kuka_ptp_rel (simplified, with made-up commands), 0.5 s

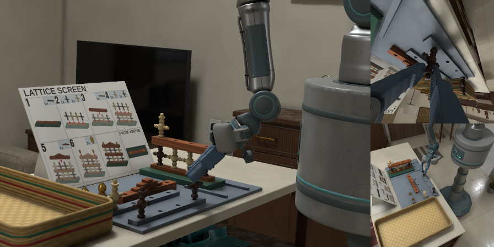R joints 25 69 127 -44 -53 -17, 475 -57 948, 58 34 -74, -50 86 0, 17. Torso joints 471. Base. Camera -258 1245 1329, 50 -85 -17, -86 -51 5

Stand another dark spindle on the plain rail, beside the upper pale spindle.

PTP_REL {A1 -4.64, A2 -12.12, A3 9.82, A4 15.32, A5 -1.05, A6 7.07}
GRIP(0.0)
